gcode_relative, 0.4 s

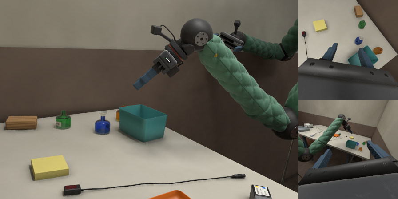R 505 -115 306, 33 94 -7, 89 -28 36, 110. L 742 442 192, 69 13 -71, 14 -99 -5, 65. Camera 550 1240 352, 19 -95 -24, -97 -22 8

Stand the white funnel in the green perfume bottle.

T1 G91 G1 X0.3 Y0.1 Z-0.2
T2 G91 G1 X67.8 Y-46.2 Z-40.7 A-3.7 B10.7 C1.8 S60.1
